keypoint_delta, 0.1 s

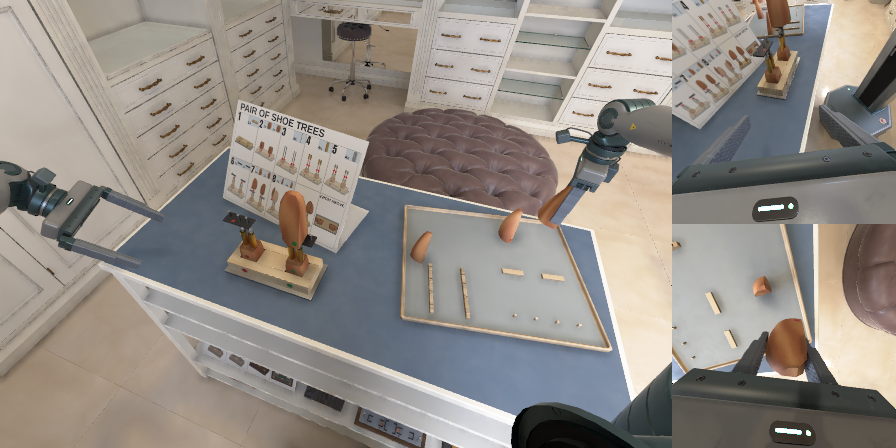R 575 570 592, -1 100 0, 57 0 82, 58. L -426 540 475, 79 62 2, 2 0 -100, 128. Base. Head -19 46. Camera 675, 0 72 69, 100 0 0

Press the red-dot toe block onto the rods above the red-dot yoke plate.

R475447501513500504488500496 L500500500500500500500500500 B500500500
